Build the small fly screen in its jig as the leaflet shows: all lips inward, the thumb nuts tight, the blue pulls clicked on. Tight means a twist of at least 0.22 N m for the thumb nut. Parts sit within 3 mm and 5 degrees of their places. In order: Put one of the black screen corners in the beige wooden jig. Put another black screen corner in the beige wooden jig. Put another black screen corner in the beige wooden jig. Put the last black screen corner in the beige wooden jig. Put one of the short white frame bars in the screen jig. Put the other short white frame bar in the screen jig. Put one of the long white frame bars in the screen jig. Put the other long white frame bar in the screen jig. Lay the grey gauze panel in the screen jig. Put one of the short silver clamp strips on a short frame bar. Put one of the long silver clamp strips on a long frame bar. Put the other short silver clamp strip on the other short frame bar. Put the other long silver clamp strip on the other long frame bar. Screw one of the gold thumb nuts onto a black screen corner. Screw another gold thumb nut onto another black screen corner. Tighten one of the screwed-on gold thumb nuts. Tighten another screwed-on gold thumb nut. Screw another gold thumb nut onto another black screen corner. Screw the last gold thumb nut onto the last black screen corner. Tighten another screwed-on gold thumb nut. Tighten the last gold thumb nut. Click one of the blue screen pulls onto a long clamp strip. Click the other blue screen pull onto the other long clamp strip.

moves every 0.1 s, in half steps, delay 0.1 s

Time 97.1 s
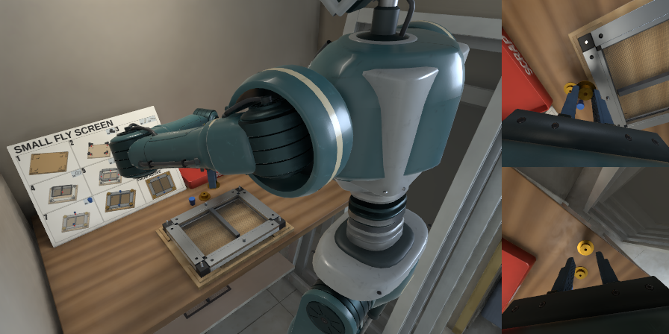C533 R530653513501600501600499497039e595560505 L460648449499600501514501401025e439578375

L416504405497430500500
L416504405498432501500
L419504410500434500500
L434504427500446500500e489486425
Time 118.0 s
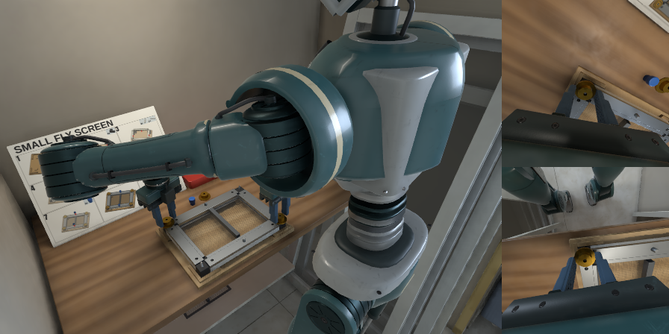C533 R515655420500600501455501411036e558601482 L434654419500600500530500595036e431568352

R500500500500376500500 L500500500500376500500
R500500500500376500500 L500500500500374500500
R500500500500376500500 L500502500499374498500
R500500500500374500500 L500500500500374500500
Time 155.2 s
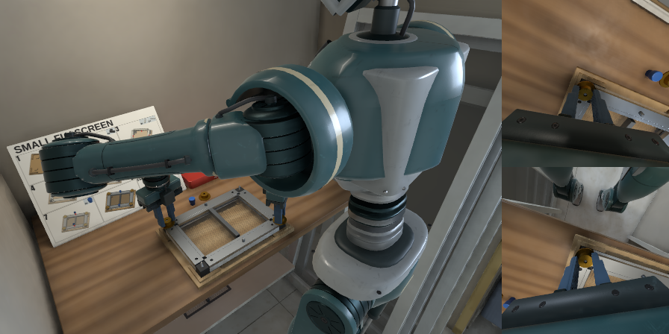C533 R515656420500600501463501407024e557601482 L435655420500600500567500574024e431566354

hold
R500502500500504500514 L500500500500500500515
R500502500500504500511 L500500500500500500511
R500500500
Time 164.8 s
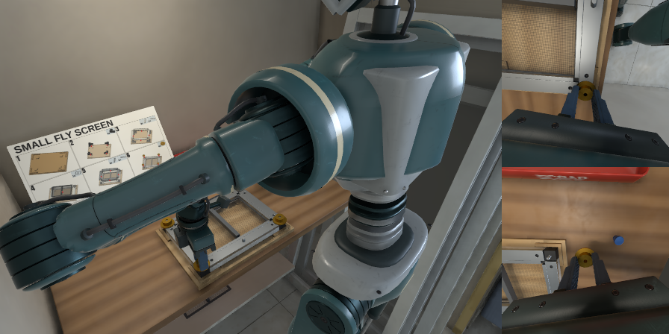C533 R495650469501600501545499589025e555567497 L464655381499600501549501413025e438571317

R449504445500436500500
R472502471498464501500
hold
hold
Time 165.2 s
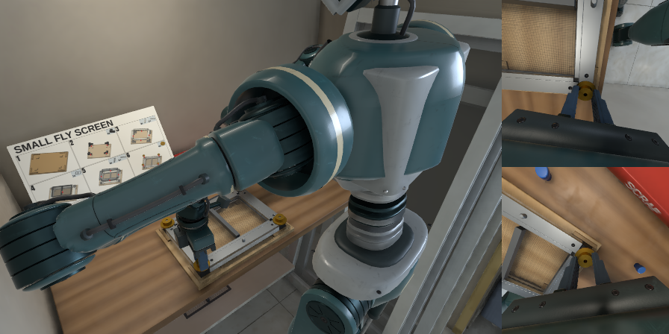C533 R486651459501600501506499600025e547568492 L464655381499600501549501413025e438571317

R500498500501500502500
hold
hold
R501510502
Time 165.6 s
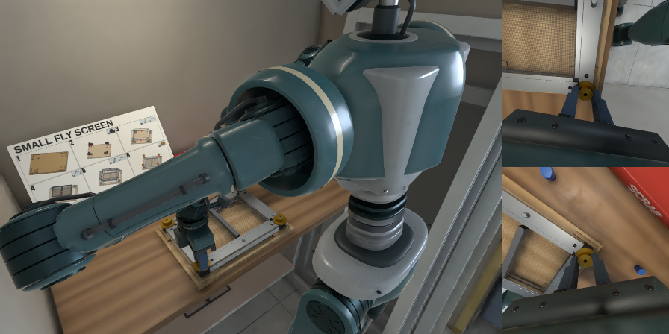C533 R486650459500600501506499600025e547568492 L464655381499600501549501413025e438571317

R501520502
R500520500499500498500
R499514498
R500514500
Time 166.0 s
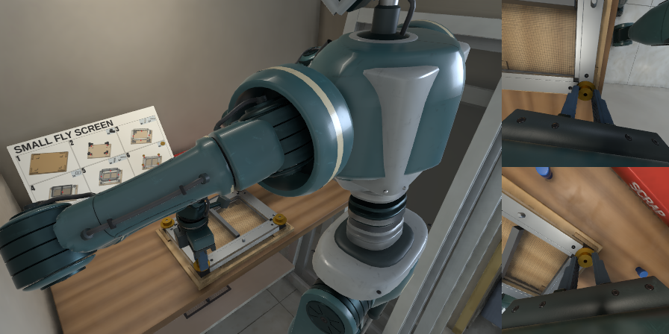C533 R486654459501600501506499600025e546570491 L464655381499600501549501413025e438571317

R500514500
R500508500
hold
hold
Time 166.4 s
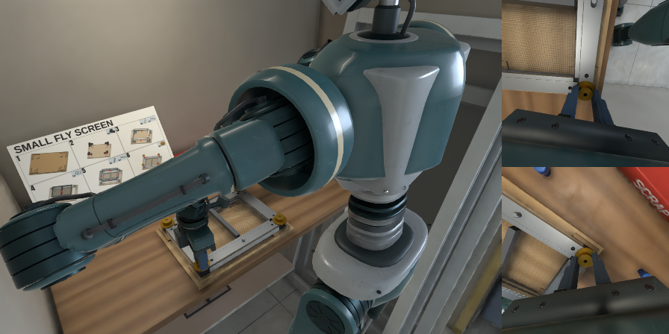C533 R486655459501600501506499600025e546571491 L464655381499600501549501413025e438571317

R500504500500548500500e497500500 L500504500500548500500
R500504500500598500500 L500502500500596500500e496494508
R500504500502622499500 L500502500500620500500
R500504500502622499500 L500502500500622500500
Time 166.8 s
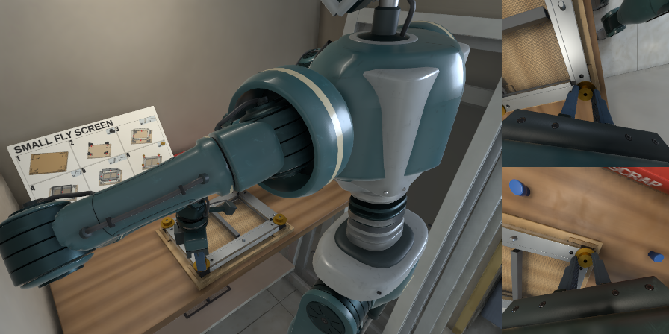C533 R486655459501600501557499582025e547571491 L464655381500600501497501400025e437570318

R498504501500622500500 L500502500500622500500e494488512
R498504501500624500500 L500502500500622500500
R498504501502624499500 L500502500500622500500
R498504501502624499500 L500502500500622500500
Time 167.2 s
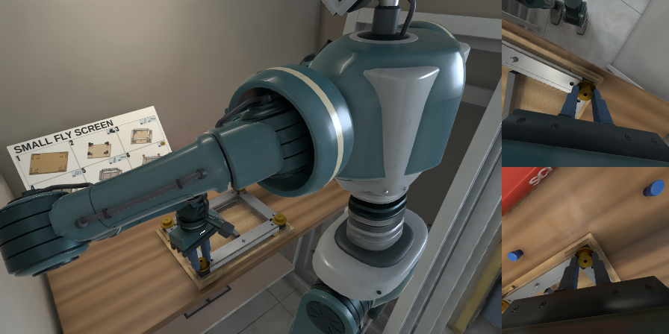C533 R486655459501600501600499509025e548574491 L464655381500600501422500438025e436567320

R500504500502624499500 L500502500500622500500e493488515
R500504500500624500500 L500502500500622500500
R500504500500622500500 L500502500500622500500
R500504500500622500500 L500502500500622500500
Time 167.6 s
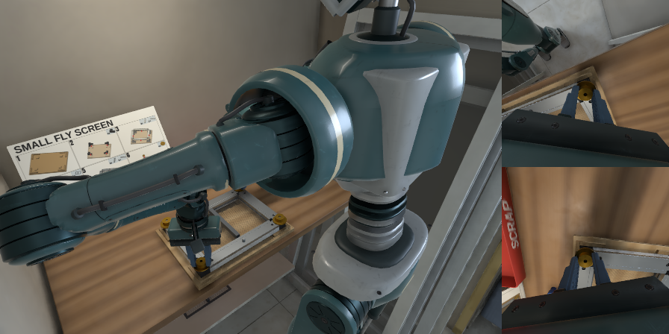C533 R486655459501600501571500430025e549578491 L464655381500600500402500520025e435565322

R498504501500624500500 L500502500500622500500e494488516
R498504501500624500500 L500502500500620500500
R498504501500622500500 L500502500500620500500e499498506
R500504500500622500500 L502502499500622500500
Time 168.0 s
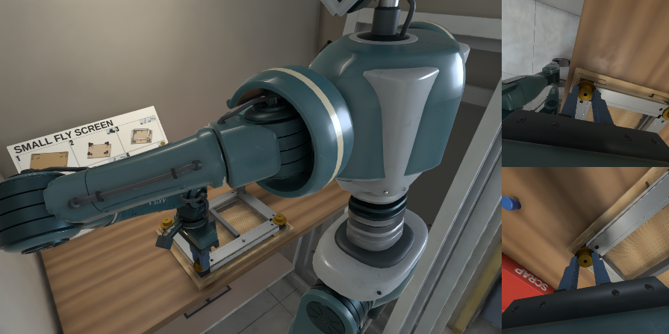C533 R486655459501600501492501400025e551582490 L464655381500600500452499588025e434563324

R500504500500624500500 L502502499500622500500e502504499
R500504500502624499500 L502502499500622500500
R500504500502622499500 L500502500500620500500
R500504500500622500500 L500502500500620500500e501502502
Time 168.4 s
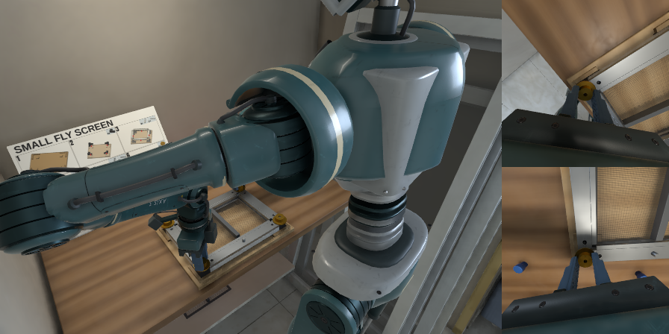C533 R486655459501600501418501442025e552586489 L464655381499600501537500593025e434563324

R500504500500624500500 L500502500500622500500
R500502500502624499500 L500502500500622500500e502504499
R500504500502622499500 L500502500500622500500
R500504500500614500500 L500502500500614500500
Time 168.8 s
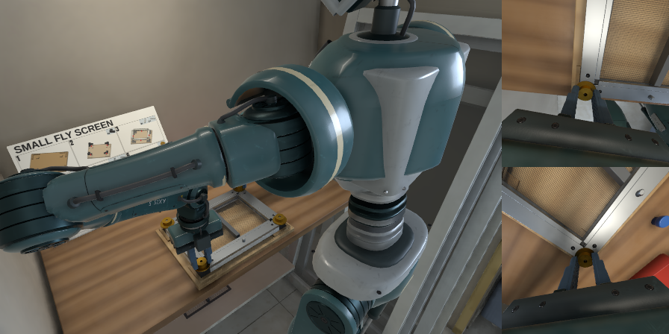C533 R486656459501600501406500535025e554592487 L464655381499600501598500521025e434563324

R500502500500576500500 L500502500500574500500
hold
hold
L500502500500500500500
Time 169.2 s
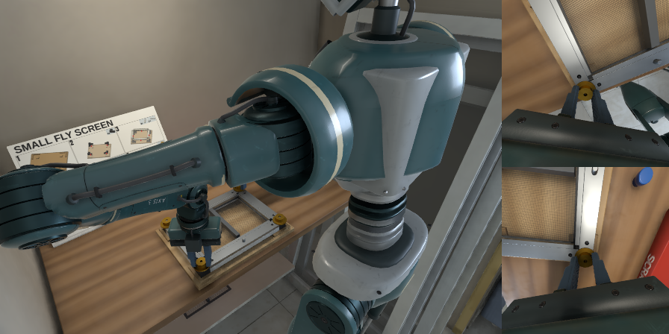C533 R486656459501600501417500555025e555594486 L464655381499600501600501499025e433562325

R500504500500502500514 L500502500500500500515
R500504500500502500510 L500502500500500500510
L500502500
hold
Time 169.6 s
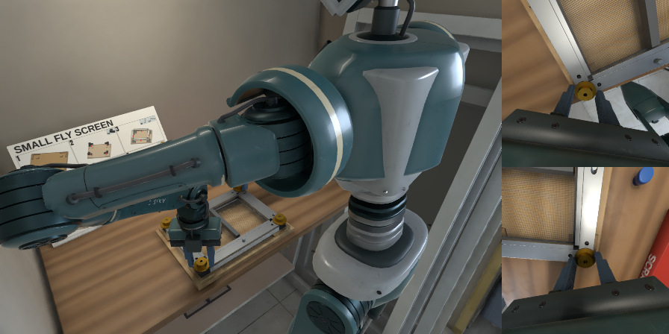C533 R486656459501600501417500556035e555594486 L464655381499600501600501499035e433562325

R500498500500490500500 L500500500500490500500
R500494500500450500500 L500496500500450500500
R500492500500404500500 L498492501500404500500
R500494500500380500500 L500492500500380500500
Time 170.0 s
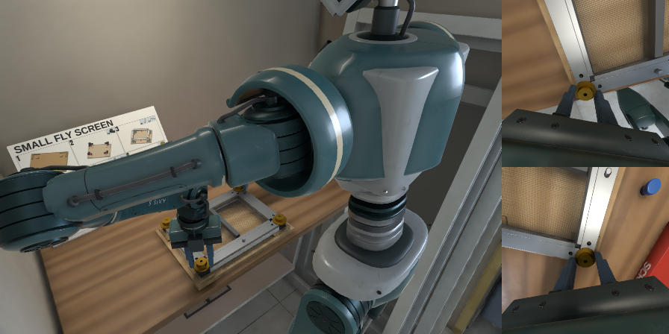C533 R486655459501600501403501524035e554592487 L464654381499600501595500533035e434563323

R500498500500376500500 L500496500500376500500
R498500501500376500500 L500500500500376500500e503508490
R498500501500376500500 L500502500500374500500
R500500500499374498500 L500502500500374500500
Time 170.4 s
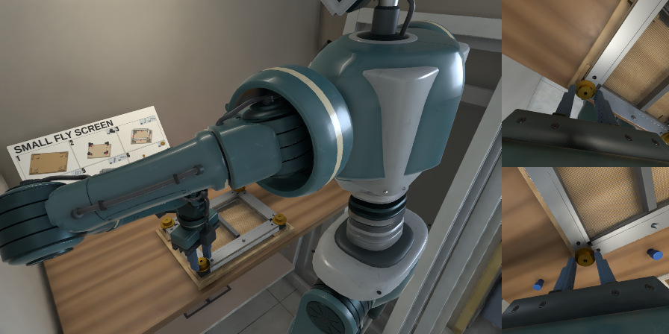C533 R486655459501600501420501440035e552586489 L464654381499600500534500594035e435566321

R500500500499374498500 L500500500500374500500
R500500500500376500500 L500500500500376500500e503506493
R500500500498376501500 L500500500500376500500
R500498500497376500500 L500500500500376500500
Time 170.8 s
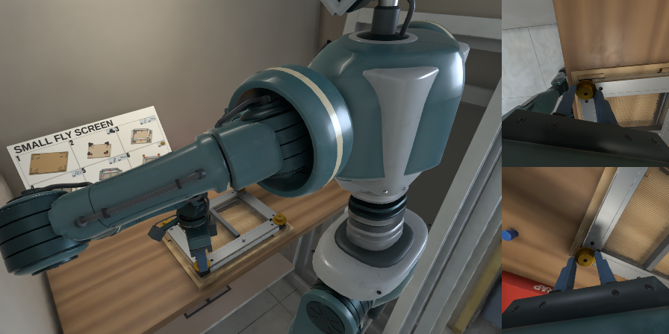C533 R486655459501600501497501400035e551582490 L464654381500600500447500585035e436568320

R500500500499374498500 L500500500500374500500
R500500500500374500500 L500500500501376502500
R500500500500376500500 L500500500501376502500e502502496
R500500500500376500500 L500500500500376500500
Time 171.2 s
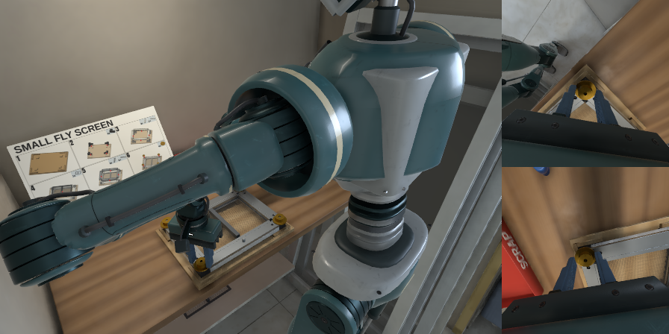C533 R486655459501600502577500436035e549578491 L464654381500600500401500512035e437570318

R500500500498376501500 L498500501500374500500
R500500500497374500500 L500500500500374500500
R501500502499374498500 L500500500500376500500
R500500500500374500500 L500500500500376500500
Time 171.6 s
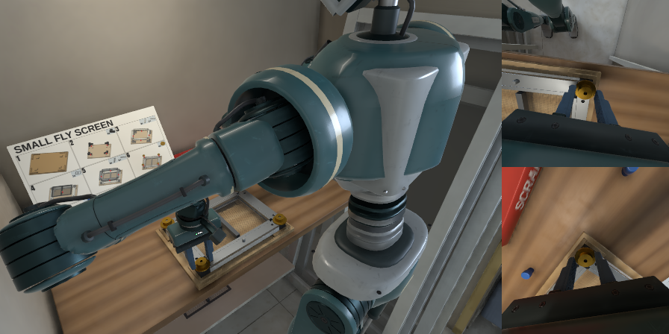C533 R486655459501600501598499520035e548574491 L464654381500600500429500430035e438572317

R500500500500376500500 L500502500500376500500e504506495
R499502498500376500500 L500504500500374500500
R500504500500384500482 L500506500500384500482
R500504500500424500500 L500504500500424500500
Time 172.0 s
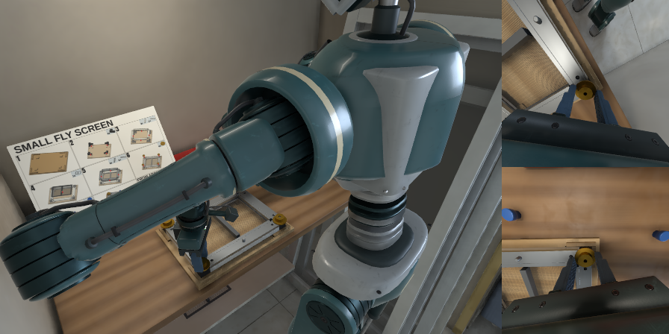C533 R486655459500600502547498588033e547572491 L464655381500600501509501400029e439573315

R500502500499470498500
hold
R500500500500508500500 L500500500500508500500
R500502500500550500492 L500500500500550500500
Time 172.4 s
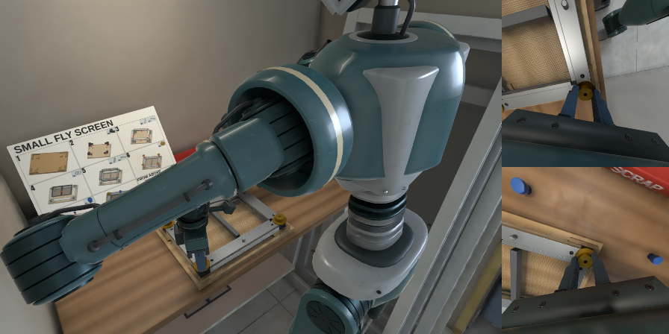C533 R486655459501600501537499593024e546571491 L464655381500600501520501402025e439574315

R500502500500596500500 L500500500500596500500e493490507
R500502500501620502500 L500500500500620500500
R500502500501626502500 L500500500500624500500
R500502500500626500500 L502500499500626500500
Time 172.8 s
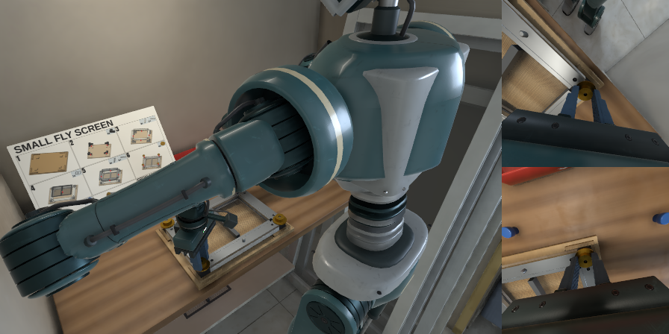C533 R486655459501600501591499541024e548574491 L464655381500600500446500416025e438572317

R500502500500626500500 L502500499500624500500
R500502500502626499500e503510498 L500500500500624500500e494488509
R500502500502626499500 L500500500500626500500
R500502500500624500500 L500500500500626500500
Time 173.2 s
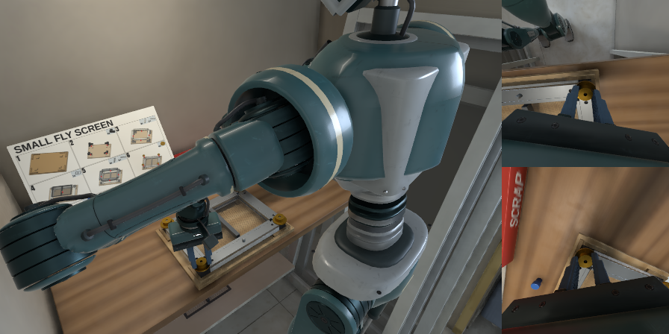C533 R486655459501600501589499454024e549577491 L464655381500600500401500489025e437570318

R500502500501626502500 L500500500500626500500
R499502498503626500500 L500500500500626500500e494490509
R497502500500626500500 L500500500500624500500
R498502501500624500500 L500500500500624500500
